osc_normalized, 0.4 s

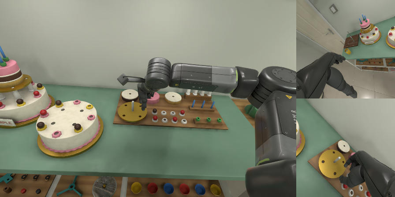R 528 -327 94, 0 1 -100, 93 -37 0, 17, tips 15 24 125, 15 70 126, 6 44 74, -10 40 66, -21 40 59. L 462 372 356, 0 0 -100, -100 0 0, 96, tips 15 12 123, 21 -106 124, 4 -106 125, -13 -107 122, -28 -104 102. Base. Head -35 30. Camera 139 -52 476, 63 -50 -59, -57 -82 8

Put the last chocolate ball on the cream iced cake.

[0.002, -0.393, -0.203, -0.005, 0.004, -0.090, 0.64, 0.000, 0.000, 0.000, 0.000, 0.000, 0.000, 0.000, 0.000, 0.000, 0.000, 0.000, 0.000, 0.000, 0.000, 0.000, 0.000, -0.004, 0.001, 0.000, 0.000, 0.000, -1.00, 0.000, 0.000, 0.000, 0.000, 0.000, 0.000, 0.000, 0.000, 0.000, 0.000, 0.000, 0.000, 0.000, 0.000, 0.000, 0.000, 0.000, 0.000, 0.000, 0.000]
